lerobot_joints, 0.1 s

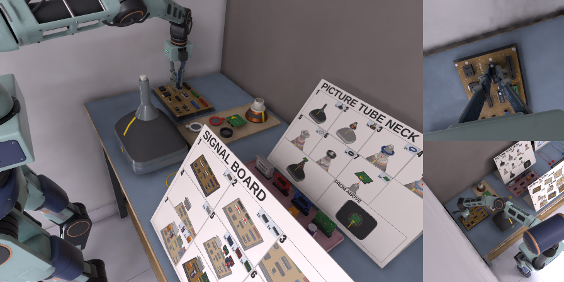R joints -11 84 48 44 -47 62 -48, 633 343 52, 0 13 -99, 100 1 0, 14. Torso joints 423. Base. Camera 181 -629 624, 43 64 -64, 86 -51 6
{"j1.pos": -10.8, "j2.pos": 83.8, "j3.pos": 47.9, "j4.pos": 43.9, "j5.pos": -46.8, "j6.pos": 62.2, "j7.pos": -48.3, "grip.pos": 10, "t1.pos": 423.0, "forward.pos": 0.0, "left.pos": 0.0, "turn_left.pos": 0.0}

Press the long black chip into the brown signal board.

{"j1.pos": -11.0, "j2.pos": 84.8, "j3.pos": 47.9, "j4.pos": 43.1, "j5.pos": -46.8, "j6.pos": 61.8, "j7.pos": -48.9, "grip.pos": 5, "t1.pos": 422.5, "forward.pos": 0.0, "left.pos": 0.0, "turn_left.pos": 0.0}
